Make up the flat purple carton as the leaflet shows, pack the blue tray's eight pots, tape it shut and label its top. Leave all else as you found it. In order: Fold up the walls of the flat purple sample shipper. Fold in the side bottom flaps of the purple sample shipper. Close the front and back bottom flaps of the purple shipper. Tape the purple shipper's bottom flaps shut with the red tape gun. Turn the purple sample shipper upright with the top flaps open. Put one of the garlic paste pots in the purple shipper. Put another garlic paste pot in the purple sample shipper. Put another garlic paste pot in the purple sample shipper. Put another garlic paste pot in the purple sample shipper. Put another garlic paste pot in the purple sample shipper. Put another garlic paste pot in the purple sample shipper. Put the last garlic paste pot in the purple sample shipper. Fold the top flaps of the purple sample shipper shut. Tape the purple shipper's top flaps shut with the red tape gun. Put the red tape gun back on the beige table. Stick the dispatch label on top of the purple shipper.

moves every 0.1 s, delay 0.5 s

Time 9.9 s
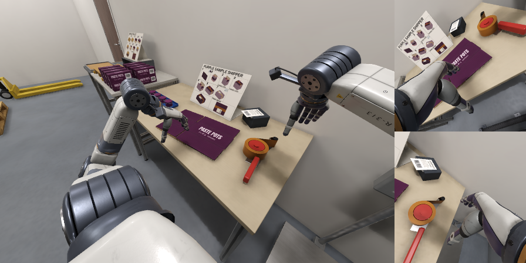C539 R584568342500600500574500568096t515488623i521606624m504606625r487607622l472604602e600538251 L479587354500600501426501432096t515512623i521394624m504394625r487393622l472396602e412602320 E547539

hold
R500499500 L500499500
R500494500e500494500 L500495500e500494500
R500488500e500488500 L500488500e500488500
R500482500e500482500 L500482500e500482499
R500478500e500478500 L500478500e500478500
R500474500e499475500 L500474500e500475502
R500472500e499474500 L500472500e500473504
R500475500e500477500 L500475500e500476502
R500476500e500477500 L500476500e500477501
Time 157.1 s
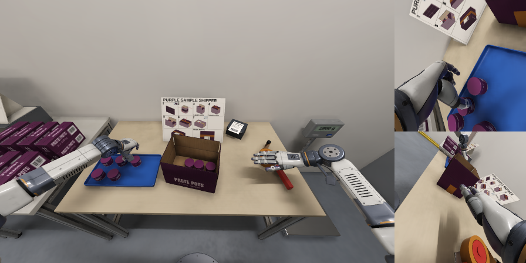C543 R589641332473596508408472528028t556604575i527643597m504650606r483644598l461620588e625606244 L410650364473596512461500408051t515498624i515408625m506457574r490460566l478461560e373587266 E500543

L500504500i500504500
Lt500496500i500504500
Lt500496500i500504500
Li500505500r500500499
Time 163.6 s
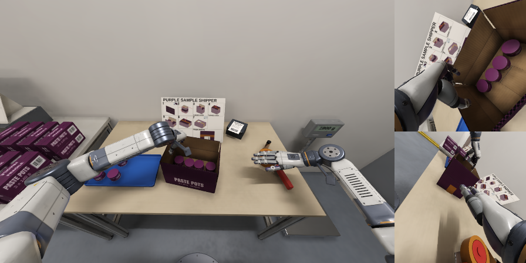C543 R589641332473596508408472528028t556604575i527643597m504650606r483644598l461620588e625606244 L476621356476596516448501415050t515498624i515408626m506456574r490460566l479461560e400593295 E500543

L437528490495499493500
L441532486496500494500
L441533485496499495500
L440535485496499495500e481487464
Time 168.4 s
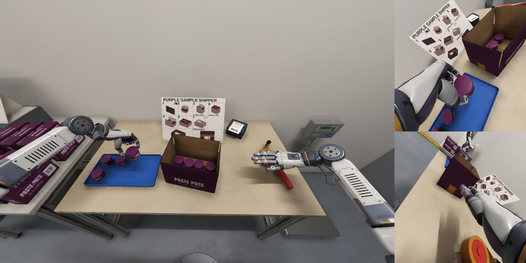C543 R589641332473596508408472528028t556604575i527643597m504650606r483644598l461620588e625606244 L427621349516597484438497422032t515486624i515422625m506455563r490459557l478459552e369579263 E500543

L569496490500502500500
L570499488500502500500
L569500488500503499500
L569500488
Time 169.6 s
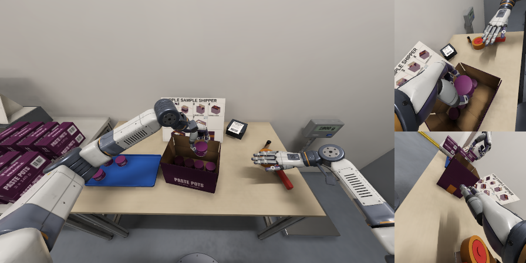C543 R589642332473596508408472528028t556604575i527643597m504650606r483644598l461620588e625606244 L507608342513597482428497431032t515486624i515422625m506455563r490458556l478458551e409588303 E500543

hold
L500515500
L500532500
L500546499
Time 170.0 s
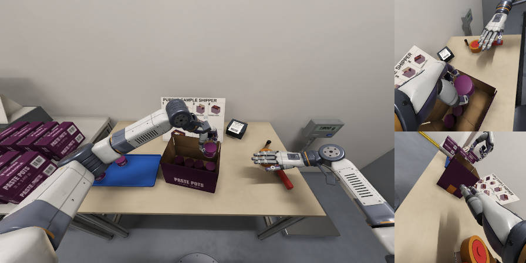C543 R589641332473596508408472528028t556604575i527643597m504650606r483644598l461620588e625606244 L514608341513597481427496431032t515486624i515422625m506455563r490458556l478458551e416587307 E500543

L500549498
L502550494
L503548491
L504544488
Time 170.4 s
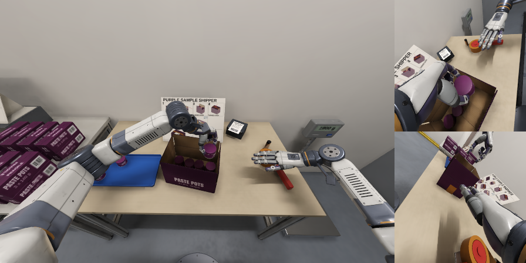C543 R589641332473596508408472528028t556604575i527643597m504650606r483644598l461620588e625606244 L514612341513597481427497431032t515486624i515422625m506455563r490458556l478458551e416588306 E500543

L504541487
L503537489
L502533493e502511491
L501529497e502508493
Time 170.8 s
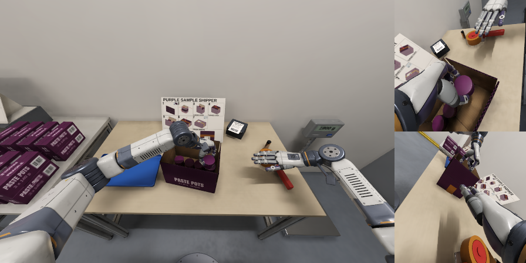C543 R589641332473596508408472528028t556604575i527643597m504650606r483644598l461620588e625606244 L515632340513597481427496431032t515486624i515422625m506455563r490458556l478458551e415598301 E500543

L500527499e503508494
L500524499e503508495
L500520499t501486498i501514498r500499499
L500513500t500495500i500505500r500499500
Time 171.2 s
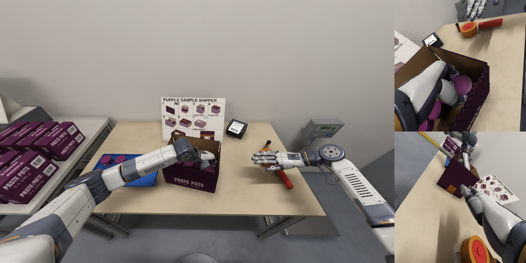C543 R589641332473596508408472528028t556604575i527643597m504650606r483644598l461620588e625606244 L516648335513597481427497431032t515486624i515422625m506455563r490458556l478458551e416606295 E500543

L499506500t500501500i500499500r500501500
Lt500503500i500497500r500501500
Lt500504500i500495500
Lt500506500i500493500m500501505r500500503l500501501
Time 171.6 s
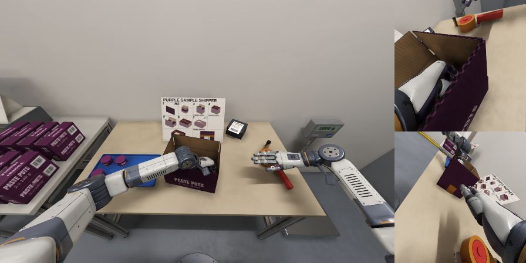C543 R589641332473596508408472528028t556604575i527643597m504650606r483644598l461620588e625606244 L517658335514597482427497432032t515486624i515422625m506455563r490458556l478458551e417609293 E500543

Lt500504500i500496500m500501506r500501504l501502505
Lm500500506r500501507l500501504
L500497500t500501500i500499500m500500506
L500483500m500500505r500500504l500500502
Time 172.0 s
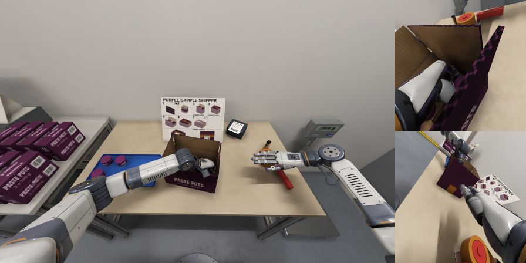C543 R589641332473596508408472528028t556604575i527643597m504650606r483644598l461620588e625606244 L516661335513597481427497432037t515489624i515419626m506455563r490458556l478458551e417610292 E500543

L500466501t500502500i500497500
L499453505i500498500m500500502r500500502
L497446510t500505500i500495500l500500502
L496439515t500504500
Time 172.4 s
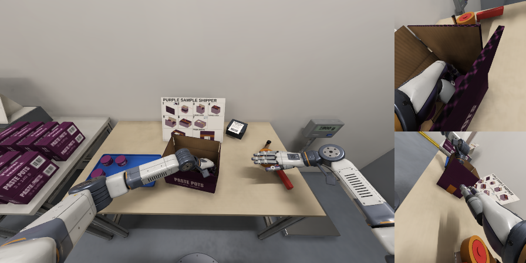C543 R589641332473596508408472528028t556604575i527643597m504650606r483644598l461620588e625606244 L516661335513597481427497431043t515493624i515414626m506456569r490460562l478460556e417610292 E500543

L494434516
L491430513l501500501e496465520
L484433509499499500500
L463453510498495501500l501501501
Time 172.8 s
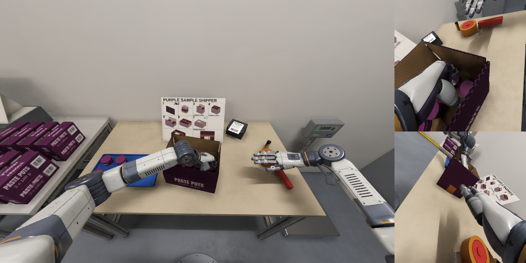C543 R589641332473596508408472528028t556604575i527643597m504650606r483644598l461620588e625606245 L516647336513597482427497431046t515495624i515411626m506456574r490460565l478460557e416607295 E500543

L440477513497490501500
L427494515497488501500
L423498516497488500500
L425501515496489500500
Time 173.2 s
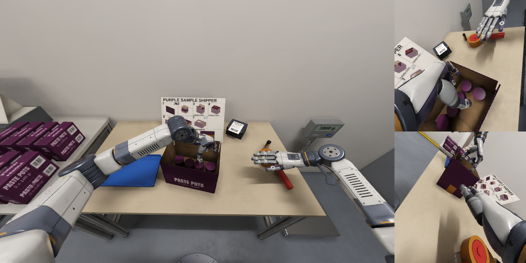C543 R589641332473596508408472528028t556604575i527643597m504650606r483644598l461620588e625606244 L513620341513597482428497431051t515498624i515408626m506456574r490460566l478460559e414595302 E500543

L427502515496489501500
L427506515497489501500e465488470
L427511515497488501500e469488470
L429519514497489501500
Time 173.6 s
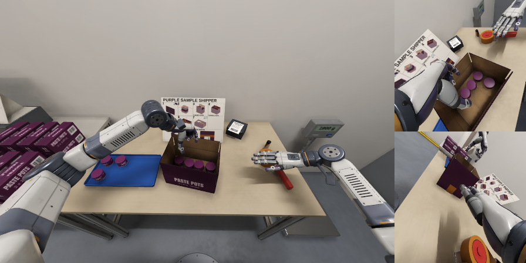C543 R589641332473596508408472528028t556604575i527643597m504650606r483644598l461620588e625606244 L489611346515597480438494422052t515499624i515408626m506456574r490460566l479461560e401588298 E500543

L433524512497490501500
L436531511497491501500
L439534510498491501500
L440537510498491501500
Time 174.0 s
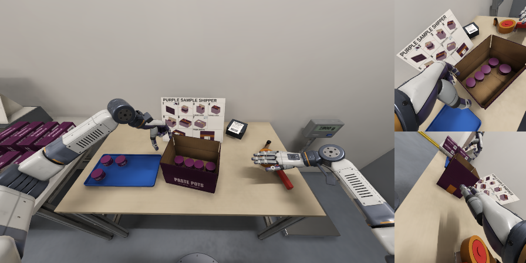C543 R589641332473596508408472528028t556604575i527643597m504650606r483644598l461620588e625606244 L459612353518596478450490414052t515499624i515408626m506456574r490460566l479461560e384584286 E500543

L440538510498491501500
L441537509498491501500
L441537509498491501500
L445535509498491501500
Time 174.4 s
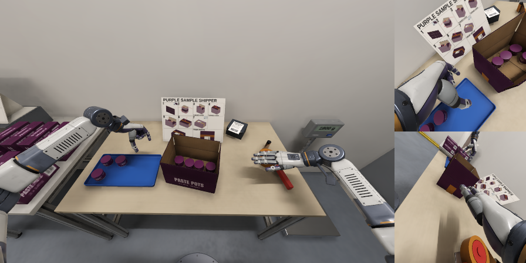C543 R589641332473596508408472528028t556604575i527643597m504650606r483644598l461620588e625606244 L433623357520595477463485408052t515499624i515408626m506456574r490460566l479461560e376582275 E500543

L451532508498492501500e505505505
L462524506499494501500
L471518504500495501500
L485510502
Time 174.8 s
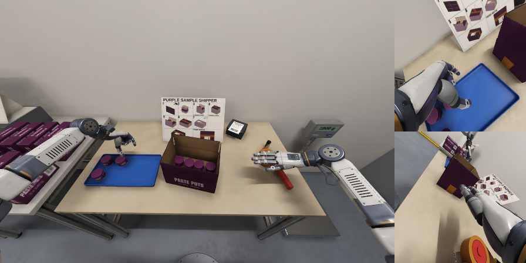C543 R589641332473596508408472528028t556604575i527643597m504650606r483644598l461620588e625606244 L408638361523594476475482405052t515499624i515408626m506456574r490460566l479461560e374584270 E500543

L493504501
hold
hold
hold
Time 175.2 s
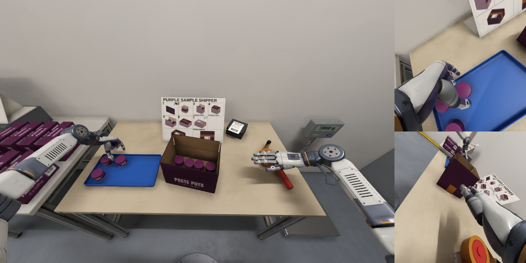C543 R589641332473596508408472528028t556604575i527643597m504650606r483644598l461620588e625606244 L390649364525594476485479403052t515499624i515408626m506456574r490460566l479461560e376586271 E500543

L501509499499502500500t500497500i500502500
L502518497499504500500t500492501i500507501m500500498r500500498l500500498
L503523497500504500500t500497500i500502500m499500500r500501500l500500499
L501522499501503500500t500492500i500507500m500500499r500500499l500500499
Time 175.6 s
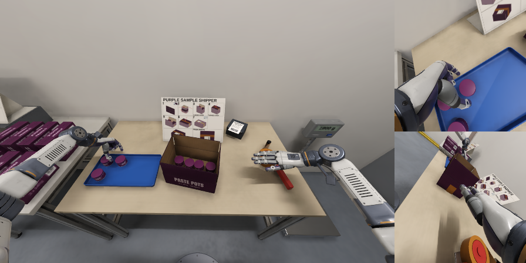C543 R589641332473596508408472528028t556604575i527643597m504650606r483644598l461620588e625606244 L387651365525594477486480403052t515499624i515408626m506456574r490460566l479461560e376587272 E500543

L500520499t500500499i500499500m500500501r500500501l500500501
L500517499t500493500i500506500m500500498r500499498l500499499
L500510500t500497500i500502500m500500501r500500501l500500501
Lt500496500i500501499
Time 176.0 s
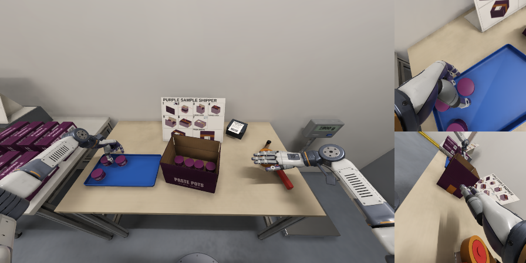C543 R589641332473596508408472528028t556604575i527643597m504650606r483644598l461620588e625606244 L388655364524594475483479404045t515494625i515412626m506456573r490460565l479461559e378589273 E500543

Lt500502500i500503500
hold
Li500505500
Li500500499
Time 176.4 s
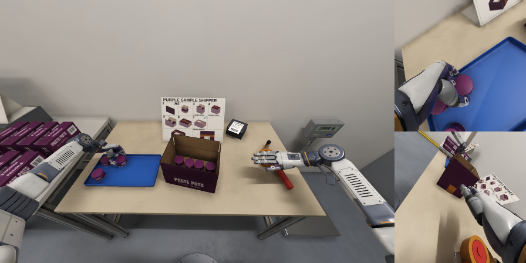C543 R589641332473596508408472528028t556604575i527643597m504650606r483644598l461620588e625606244 L388663364524594475481480404038t515489625i515416626m506456573r490460565l478461558e380592274 E500543

Lt500494499i501505499m500500499r500500499l501500499
Lt500487499i501511499m500500497r500500497l501500497
Lt501481498i502517498
L501498500t501483498m500500497r500500497l501500497
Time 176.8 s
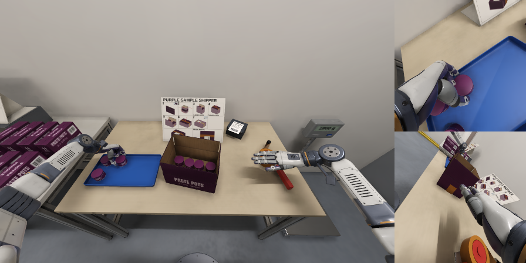C543 R589641332473596508408472528028t556604575i527643597m504650606r483644598l461620588e625606244 L388663364523594476481480404037t515490625i515419626m506456574r490460566l478461560e381593275 E500543

L502487500t501482498i501519497m500500497r500500497l501500497
L505474499m500500497r500500497
L509462499500501500500m500500497r500500497l500500498
L517457498500503500500m500500497r500499497l500500498
L531455497500507500500e490482497
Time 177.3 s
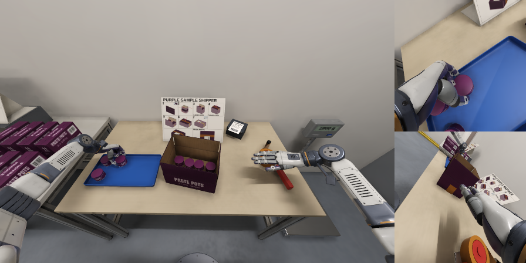C543 R589641332473596508408472528028t556604575i527643597m504650606r483644598l461620588e625606244 L388663364523594476481480404033t515487624i515421625m506456572r490460564l479461557e381593275 E500543

L545457495499512500500m500500497r500499498l500499498
L556456494499515499500
L560456493499516499500
L563455492500516499500m500499498r499499499l500499499
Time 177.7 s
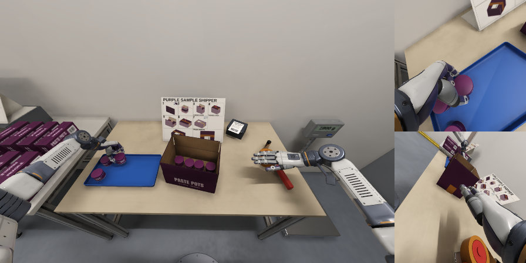C543 R589641332473596508408472528028t556604575i527643597m504650606r483644598l461620588e625606244 L390655363523594475481480404033t515487624i514422625m506456568r490460560l479461554e377589272 E500543

L562456492500516500500
L564458492500517500500
L566462491499516499500r500498499l500499500e518494529
L569469489499515499500e521495530
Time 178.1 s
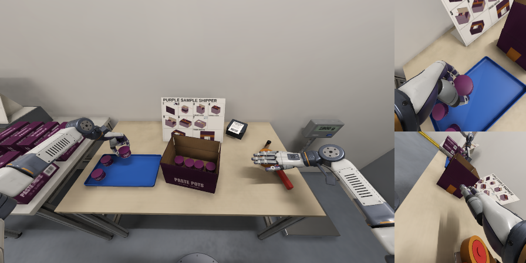C543 R589642332473596508408472528028t556604575i527643597m504650606r483644598l461620588e625606244 L406637361519594472468479408033t515487624i514422625m506456565r490459558l479460552e375584272 E500543

L569477488499513499500
L569486487500511500500
L570493486500509500500
L571498485500508499500
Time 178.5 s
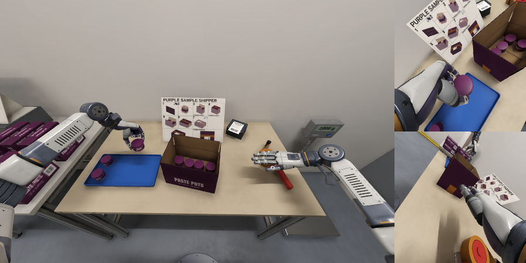C543 R589641332473596508408472528028t556604575i527643597m504650606r483644598l461620588e625606244 L430620358512594469448479417034t515487624i514422625m506455563r490459557l478459551e378582279 E500543

L570501484499507499500
L565502485500507500500
L558502487500506500500e535502521
L547501489500505499500e529500516
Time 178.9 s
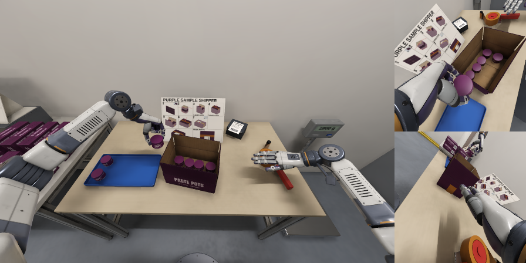C543 R589641332473596508408472528028t556604575i527643597m504650606r483644598l461620588e625606244 L458609353506594467433479429034t515487624i514422625m506455563r490457556l478458551e388581291 E500543

L535501492500504499500
L520500496
hold
hold
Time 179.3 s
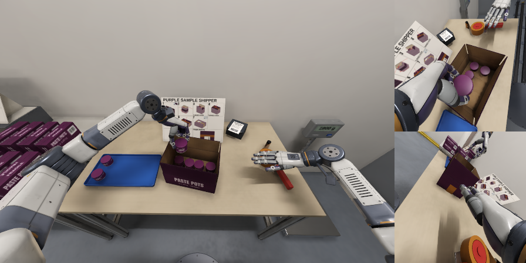C543 R589641332473596508408472528028t556604575i527643597m504650606r483644598l461620588e625606244 L486609347503594466426479436034t515487624i514422625m506455563r490457556l478458551e403584302 E500543

hold
hold
L500515499
L500532499
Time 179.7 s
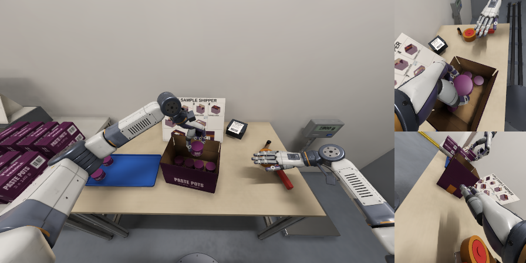C543 R589641332473596508408472528028t556604575i527643597m504650606r483644598l461620588e625606244 L501610343501594466422479441034t515487624i514422625m506455563r490457556l478458551e413584307 E500543

L499546499
L499550498
L499550493
L500547489
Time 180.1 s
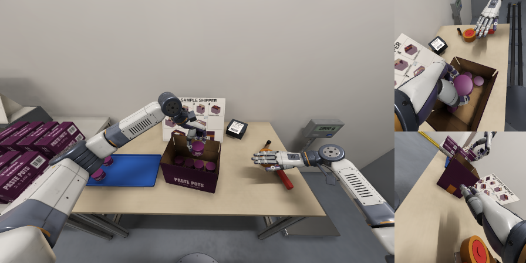C543 R589641332473596508408472528028t556604575i527643597m504650606r483644598l461620588e625606244 L501610343501594466422480441034t515487624i514422625m506455563r490457556l478458551e413584307 E500543

L499544486
L499543485
L499538487
L499533491e499510492
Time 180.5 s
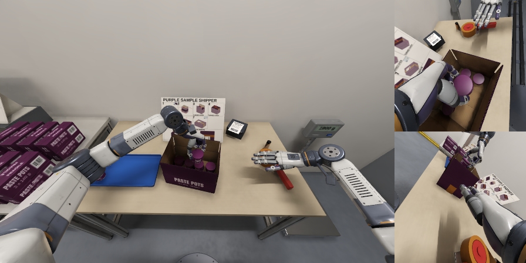C543 R589641332473596508408472528028t556604575i527643597m504650606r483644598l461620588e625606244 L501626343501594466422479441034t515487624i514422625m506455563r490457556l478458551e412592303 E500543

L499529496
L500527499
L501524499
L500520500501500501500t500486498i502514498
